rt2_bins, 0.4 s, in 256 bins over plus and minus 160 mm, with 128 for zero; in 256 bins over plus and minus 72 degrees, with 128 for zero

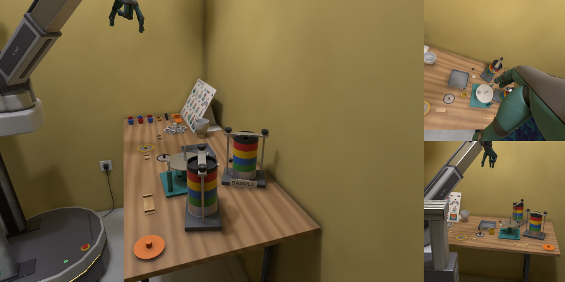R 527 -380 1390, -12 16 -98, 80 -57 -19, 93, tips 15 -10 122, 24 103 119, 6 105 123, -9 31 78, -19 33 71. Base. Camera 314 -1433 1376, 44 80 -40, 88 -48 0

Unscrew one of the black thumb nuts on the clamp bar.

0 128 127 128 128 128 128 0 128 128 128 128 128 128 128 128 128 128 128 128 128 128 128 173 50 128
